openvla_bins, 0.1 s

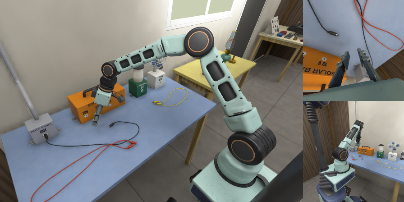R -272 91 804, -39 80 46, 7 53 -85, 32. Base. Camera 680, 6 -79 -61

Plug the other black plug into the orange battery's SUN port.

139 124 134 132 118 120 60 128 128 128
